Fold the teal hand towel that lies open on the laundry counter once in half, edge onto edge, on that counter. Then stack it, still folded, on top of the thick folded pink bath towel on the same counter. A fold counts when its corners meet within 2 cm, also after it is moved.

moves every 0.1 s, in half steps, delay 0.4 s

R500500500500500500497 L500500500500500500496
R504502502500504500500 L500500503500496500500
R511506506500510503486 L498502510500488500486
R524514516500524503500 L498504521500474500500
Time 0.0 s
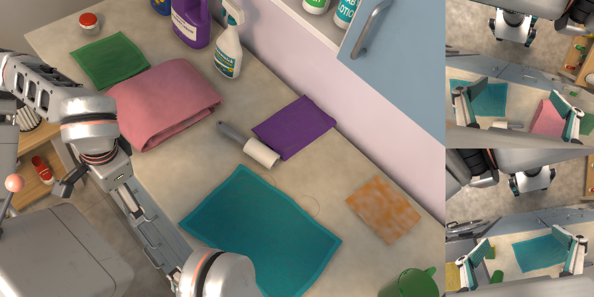C558 R509691278500600500433500574144e551663215 L461694338500600500432500574144e401662387

R539522527500538506484 L499508534497460500484
R556530538500554508500 L499510548497442500500
R571538546501568510479 L497514564496426501480
R581544553501580513500 L498516574496414501500
R588548558501586513478 L498516579494408500478
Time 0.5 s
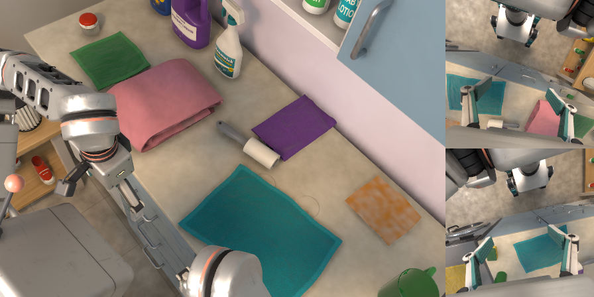C558 R512693280498600500442499582117e552665215 L461694341500600499423500564117e399663389

R590550560501588513500 L496516581496404498500
R593550561501588513480 L495518582497402500480
R592550559501590513500 L496518581497402500500
R593550561501590513487 L496518581496402501487
R593550561504590510500 L496516581497404500500
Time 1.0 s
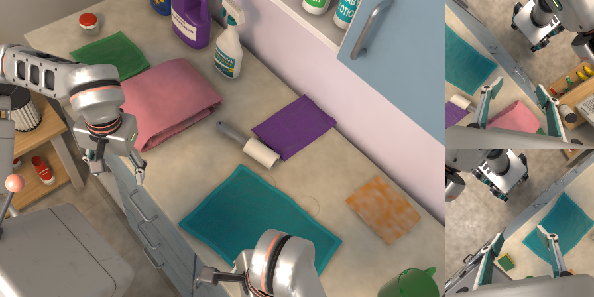C558 R530703292489599503497496600079e560676218 L460698356502600496400502506079e392669395

R592550562505590509496 L495516582499404499496
R593550561510590507500e524560513 L496516581499404499500
R595550562513590505500e522562512 L498518582499402496500
R595550562516590502500e521562510 L498518582500402494500
R595548562516590499500e517558512 L496518583502402496500
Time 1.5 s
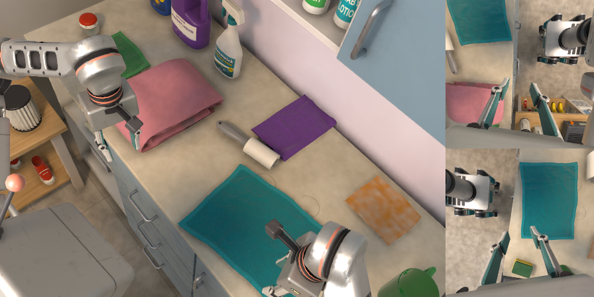C558 R550714305486598513561498579050e566688221 L459701374505600495422501437050e385675400

R593548561516590499500 L495516582502402496500
R595548559516590499500 L495516582502402496500
R596550561516590499500 L496518583502404496500
R595550562516590499500 L498518582502404496500e498526513
R592550559514586500500 L498516579502408496500e498522510
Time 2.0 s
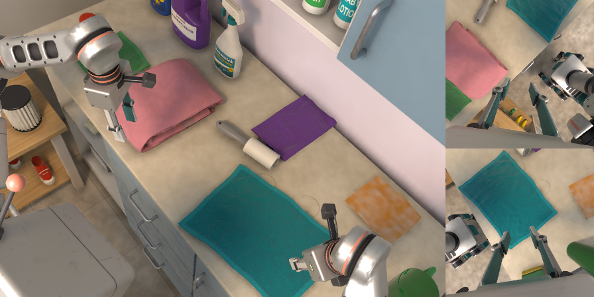C558 R571725318498596529597495523050e570700224 L458705392510600500486501401050e379681403

R583550553514578500500 L497514572500414494500e500518508
R570554544511566500500 L497512561502428496500
R554558534508552500500 L497510547500442497500
R536556524506536500500 L498506532501462499500e497494497
R519552515504522499500 L498504518500478500500e497494497
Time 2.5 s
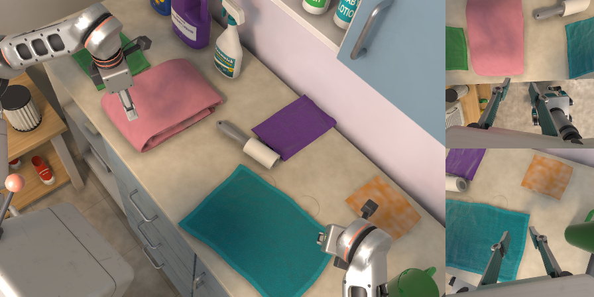C558 R591736331518593533591497458050e570709232 L458709409510599507554501416050e378686405

R510542507 L500502508500490500500
R503532503
R501520501
hold
L499498499
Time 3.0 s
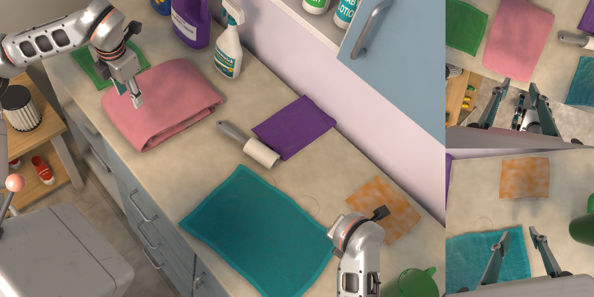C558 R599748336526592531576500435050e570716237 L457710416509599510576500435050e378686405

hold
hold
hold
R500502500
R501506501
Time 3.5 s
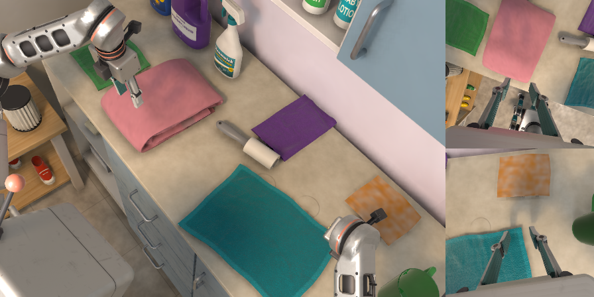C558 R599750336527591531576500435050e570717237 L457710416509599510576500435050e378686405

R504510504
R507512504
R507512504
R504512504
R504512504501500501500
R504512504
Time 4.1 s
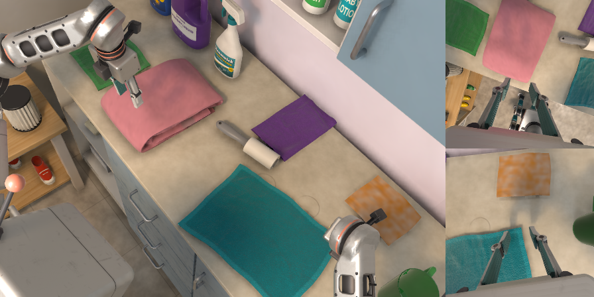C558 R599752336527591531576500435050e570718237 L457710416509599510576500435050e378686405

R504512504
R504512504
R505512506
R506514503
R501514501
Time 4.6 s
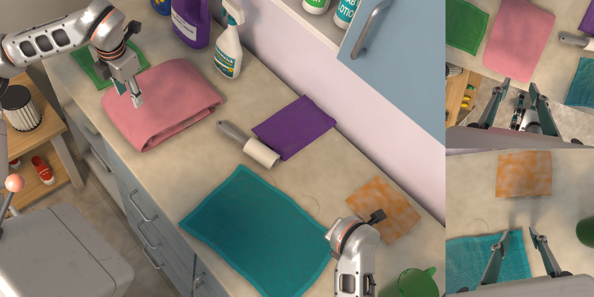C558 R601754337526591531576500435050e570720238 L457710417509599510576500435050e378686405

R500514500
R500514500
R500514500
R500516500
R500500500
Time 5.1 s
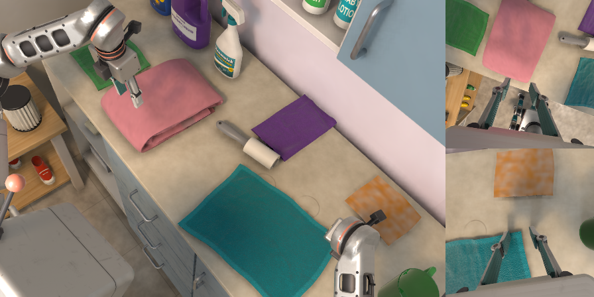C558 R601757338526591531576500435050e570721238 L457710417509599510576500435050e378686405

hold
hold
hold
hold
hold
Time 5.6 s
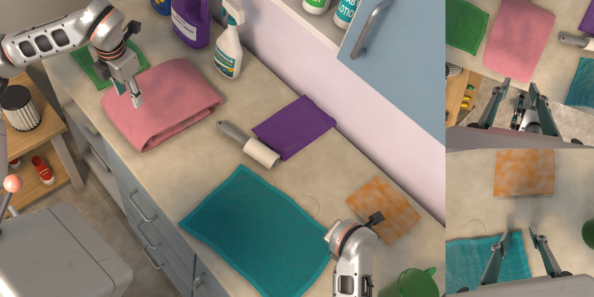C558 R601758338526591532576501435049e570722238 L457710416509599510576500435050e378686405

R500502500
R500504500499500499500
R501508501499500499485
R496508504
R490508510499500499470
R487506512
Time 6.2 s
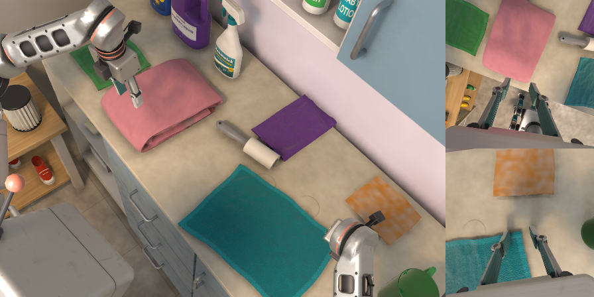C558 R601758338526591531576500435050e570722238 L457710416509599510576500435050e378686405

R485506514497500500490
R483506517499500501490
R484504515500500500495
R488502511500500500500
R494500506
